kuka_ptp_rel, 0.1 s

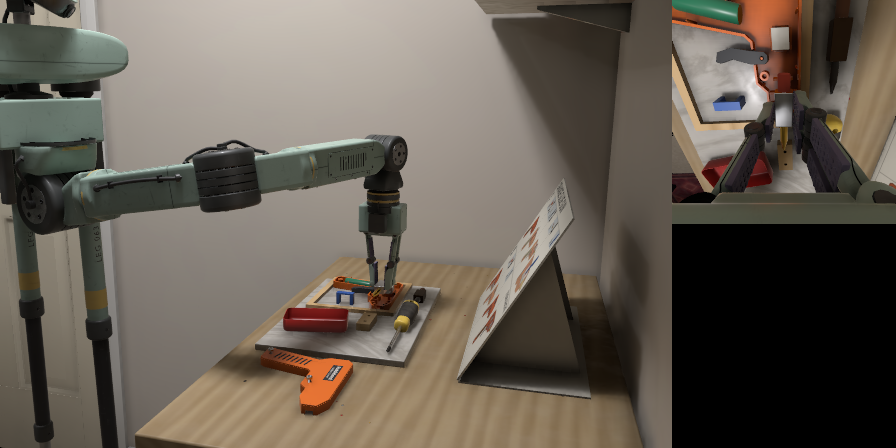R joints -3 99 -90 82 -81 92 -20, 645 409 73, 0 0 -100, 97 26 0, 19. Torso joints 607. Camera 1294 -687 449, -56 80 -21, 82 57 0

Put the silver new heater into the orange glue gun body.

PTP_REL {A1 -0.16, A2 -0.25, A3 -0.28, A4 0.00, A5 -0.23, A6 -0.29, A7 0.11}
GRIP(0.2)
